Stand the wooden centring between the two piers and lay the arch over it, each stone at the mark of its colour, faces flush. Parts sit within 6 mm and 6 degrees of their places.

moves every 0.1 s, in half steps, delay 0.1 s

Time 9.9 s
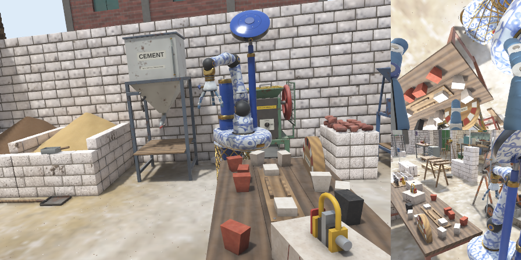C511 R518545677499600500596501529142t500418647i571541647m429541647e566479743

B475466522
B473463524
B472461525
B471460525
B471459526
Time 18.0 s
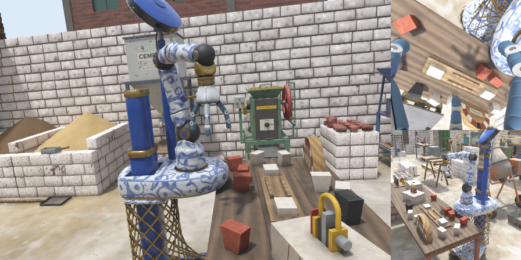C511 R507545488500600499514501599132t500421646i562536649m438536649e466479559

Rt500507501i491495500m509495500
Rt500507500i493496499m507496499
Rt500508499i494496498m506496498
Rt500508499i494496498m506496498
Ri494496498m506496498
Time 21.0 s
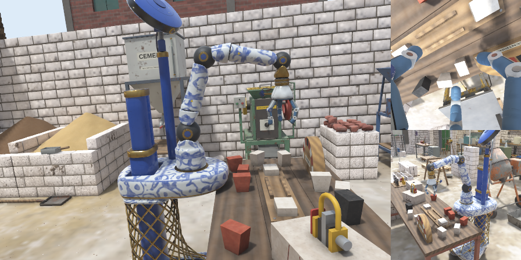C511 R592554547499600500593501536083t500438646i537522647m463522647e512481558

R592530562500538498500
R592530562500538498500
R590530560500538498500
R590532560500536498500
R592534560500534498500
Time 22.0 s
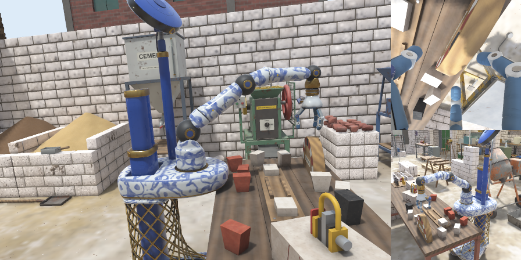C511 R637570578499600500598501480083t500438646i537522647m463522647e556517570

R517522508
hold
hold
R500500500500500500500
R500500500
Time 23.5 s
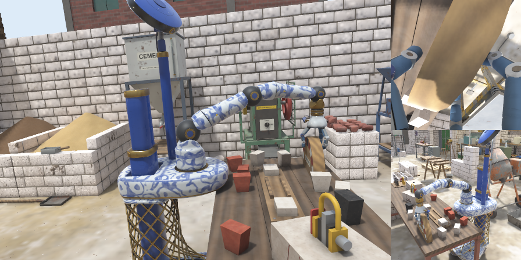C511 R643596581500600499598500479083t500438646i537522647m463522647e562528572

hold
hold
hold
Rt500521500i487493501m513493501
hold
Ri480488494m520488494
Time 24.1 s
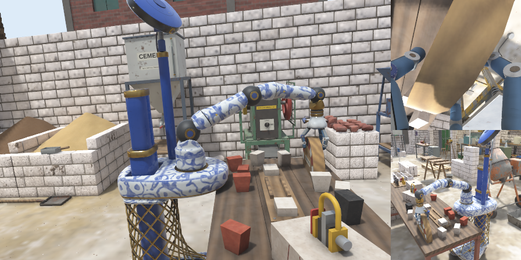C511 R643596581501600499598499479068t500448647i532519648m468519648e562527572

R500500500t500512499i480488492m520488492
Rt500515498i482487491m519488491
Rt500522497i484486490m516486490
Rt500528495i486484489m514484489
Rt500533492i488481488m512480488
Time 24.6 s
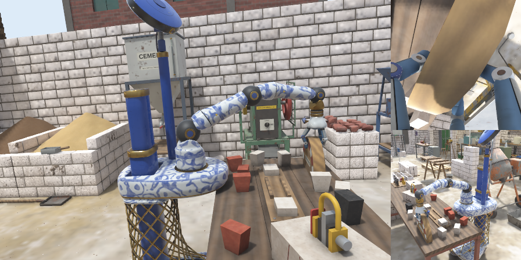C511 R643596581500600499598499479039t500452647i512512642m488512642e562527572

Rt500535490i490478487m510478487
hold
hold
R500480500
R500458500
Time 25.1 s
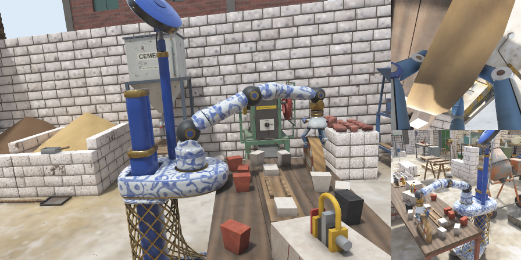C511 R643596581500600499598499479038t500451647i511511641m489511641e562527572

R498428498
R491404495
R483392488500498502500
R470394477
R448410459498498502500
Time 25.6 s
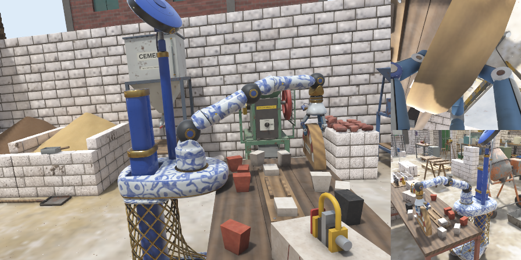C511 R641576579501600499598499480037t500451647i511511641m489511641e561525571

R426432443498498502500
R413454432498498502500
R409470428498498504500
R411482428498496504500
R409488426
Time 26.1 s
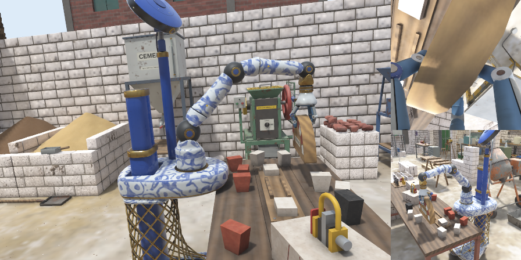C511 R622565563500600498598500481037t500451647i511511641m489511641e542499566

R409490426496498502500
R409490426496498504500
R411490428
R413492430498498504500
R413500430496498504500
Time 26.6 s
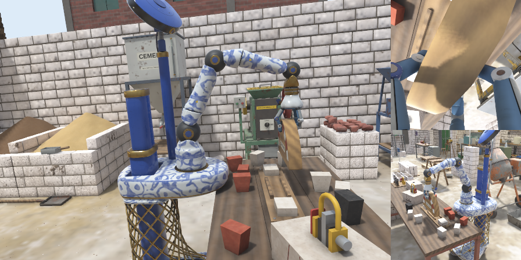C511 R598564544499600496599500484037t500451647i511511641m489511641e522485559

R422510435
R441534451498498504500
R465554471
R487558489
R496544496
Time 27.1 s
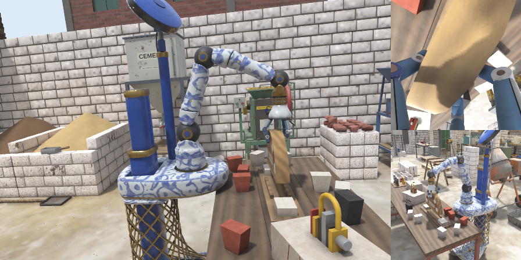C511 R583574532498600495599501486037t500451647i511511641m489511641e511481556

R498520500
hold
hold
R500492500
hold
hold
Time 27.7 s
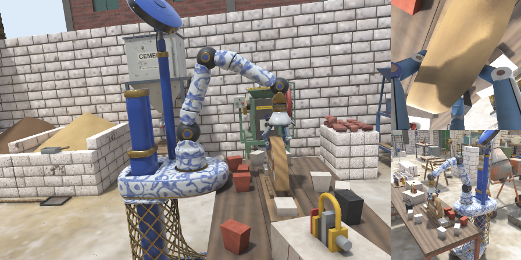C511 R583579532498600494599501485037t500451647i511511641m489511641e513481556

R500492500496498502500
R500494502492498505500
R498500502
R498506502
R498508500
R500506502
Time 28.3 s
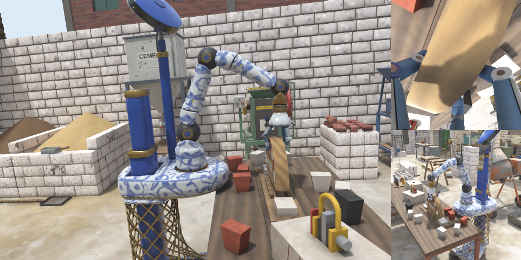C511 R582581532496600491599503486037t500451647i511511641m489511641e514482556

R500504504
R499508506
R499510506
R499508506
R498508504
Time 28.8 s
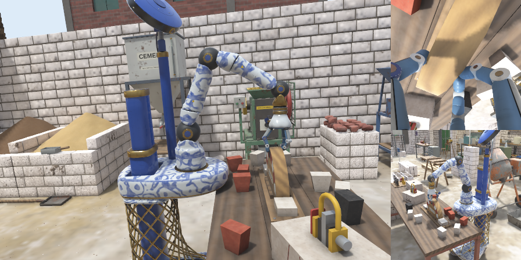C511 R583583533496600491599503486033t500450647i507510638m493510638e516482557

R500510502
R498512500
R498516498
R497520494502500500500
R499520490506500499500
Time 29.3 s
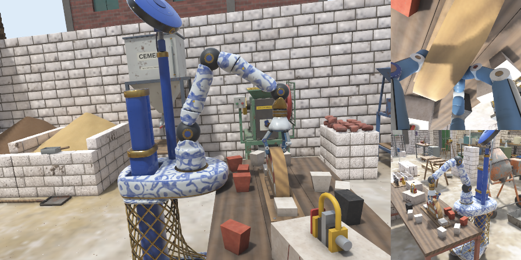C511 R583585533496600491599503486033t500450647i507510638m493510638e517483557

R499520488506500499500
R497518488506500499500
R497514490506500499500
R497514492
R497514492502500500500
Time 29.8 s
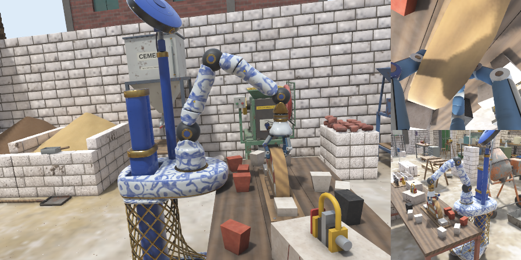C511 R583590531496600496599503486033t500450647i507510638m494510638e520484555

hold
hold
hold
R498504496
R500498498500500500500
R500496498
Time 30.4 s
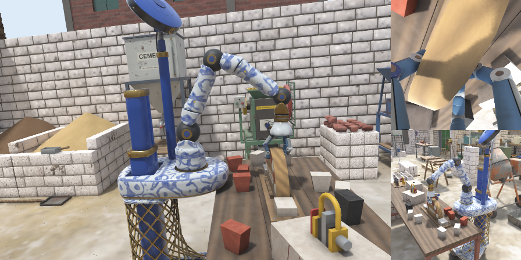C511 R583590531496600497599504485033t500450647i507510638m494510638e520484554

hold
hold
Rt500489500i509505498m491505498
Rt500474496i509504498m491504498
Rt500469494i510503498m490502498
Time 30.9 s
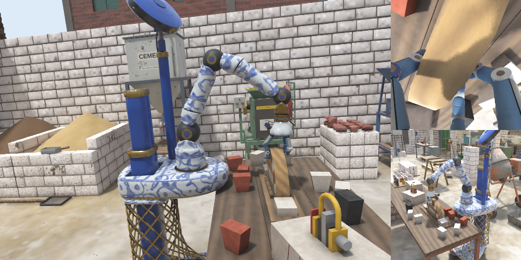C511 R583590531496600497599504485038t500447647i510511637m492511636e520484554

Rt500481497i512504500m487504501
R500506502t500504501i518508505m481508506
Rt500514503i518509506m481509506
Rt500514502i511505505m488505505
Rt500508501i506502504m493502504
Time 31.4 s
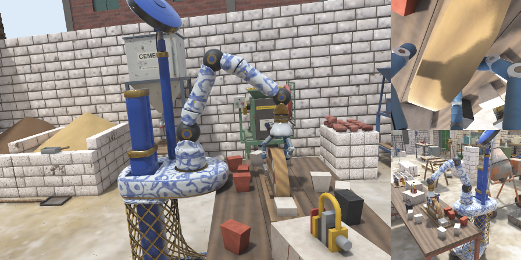C511 R583590531496600497599504486079t500433646i532520641m469520641e520484554

Ri503501504m496501504
Ri503501504m497501504
hold
hold
R504472500
R506444501
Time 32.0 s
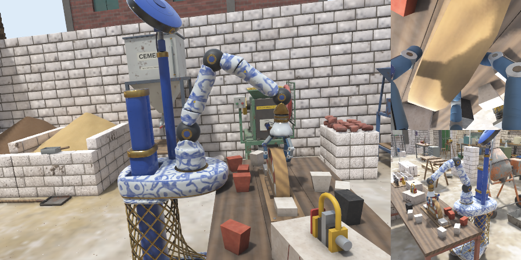C511 R583590531496600497599504486083t500438646i537522646m463522646e520484554

R505426512
R506426526498502500500
R509450557494508501500
R510480589490514501500
R510502608486518503500
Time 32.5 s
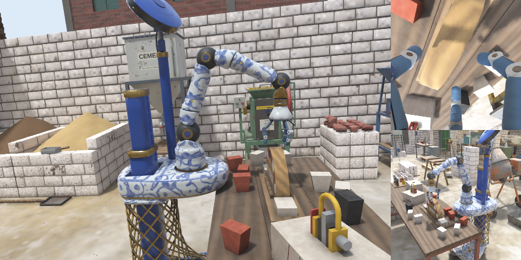C511 R585574539496600495598503482083t500438646i537522647m463522646e514481557

R508512608482522504500
R508520608482524504500
R508524606482526504500
R506526606482526506500e544526558
R508526604483524508500
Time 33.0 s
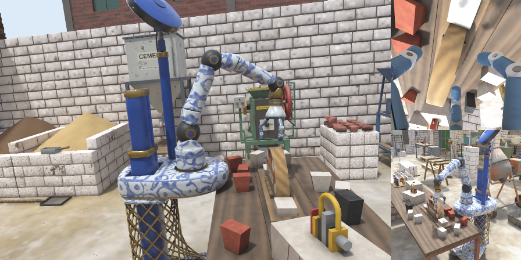C511 R587578567490598480592502461083t500438646i537522647m463522646e519484567

R508528606483524508500
R507530602483524508500
R507530602485524507500
R508532604485524509500
R507534602485524509500
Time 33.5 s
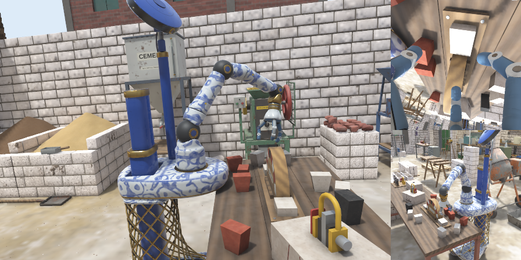C511 R589586594477592469581501442083t500438646i537522647m463522646e532495584

R505534600485524511500
R505536602487524511500
R505538596489522511500
R502540586491516509500
R501540572495510507500
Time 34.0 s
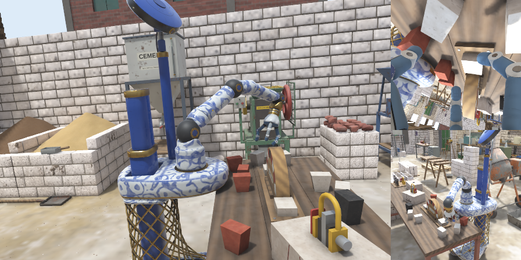C511 R590595620461585464567500426083t500438646i537522647m463522646e545519601

R496540549498506504500
R494536527
R495522509500502500500
hold
hold
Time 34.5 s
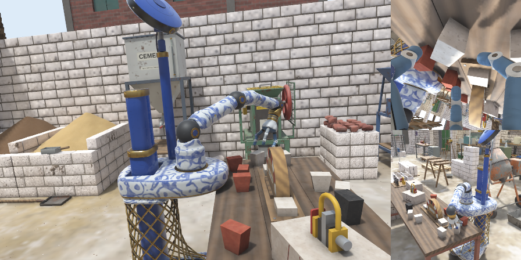C511 R589603629457583464564500423083t500438646i537522647m463522646e549534608

hold
hold
R491522493
R483544486500498500500
R478556480
R480560480
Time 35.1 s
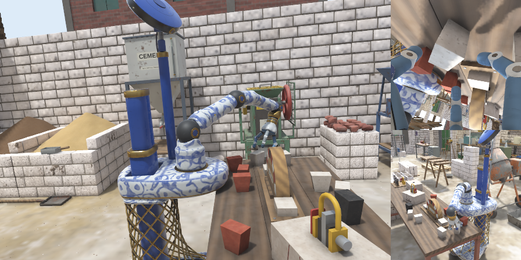C511 R588606628457583464564500423083t500438646i537522647m463522646e548533608

R482554484
R485542489
R491522493
hold
hold
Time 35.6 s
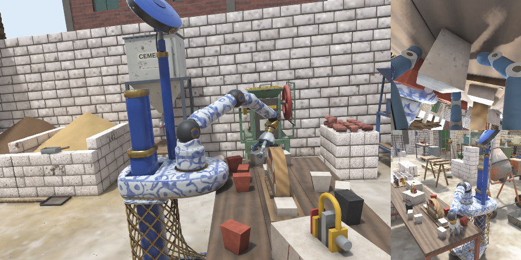C511 R583620624457583463565500424083t500438646i537522647m463522646e548532608

hold
R500500500t500521500i487492501m512493501
Ri489493502
Ri480488494m520488494
Rt500516499i480488493m519488493
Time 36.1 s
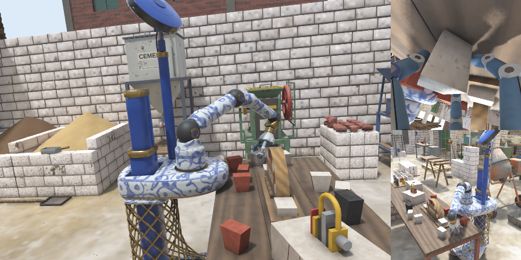C511 R583620624458583464565500424063t500450647i530517648m470518647e548531608

Rt500519497i481488491m519488491
Rt500524496i483486490m517486490
Rt500528494i486483489m514483489
Rt500532492i488480489m511482490
Rt500534491i490477488
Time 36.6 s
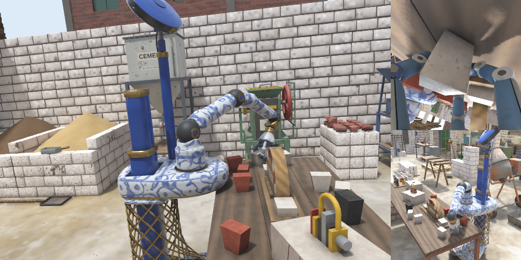C511 R583620624458583464565500424040t500454647i513513642m487514642e548531608

Rt500535489
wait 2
R500476502
R500452500
R500428496502500498500
R499412490
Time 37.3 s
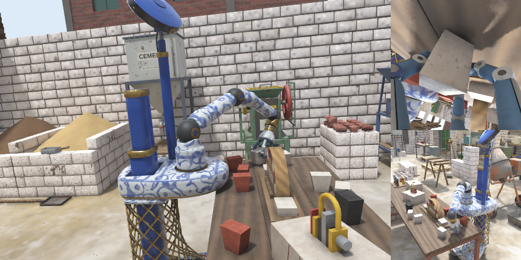C511 R583617624458583464565500424040t500454647i514513642m487514642e547529608

R498398478504496496500
R497394466507494493500
R496392454511492489500
R495398446513492487500
R494402438515490487500
